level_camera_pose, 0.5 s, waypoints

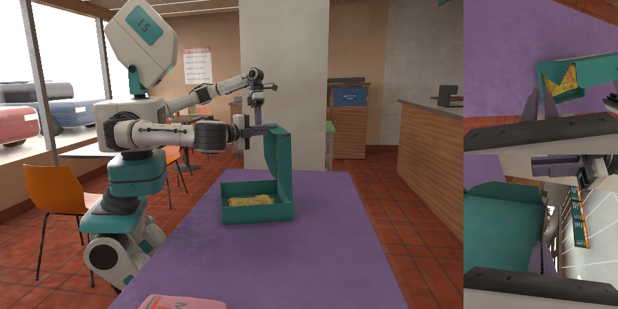R 155 200 1237, 90 1 43, 1 -100 0, 2. L 114 241 1438, 2 97 -26, 6 -26 -96, 13. Base. Camera 529, -1 23 97, 100 4 0
R539550559590501543501400500002 L529560610502597474506474404013 B500500500

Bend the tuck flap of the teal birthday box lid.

R539547559584534543536407503024 L529560610502597475506475403013 B499500500
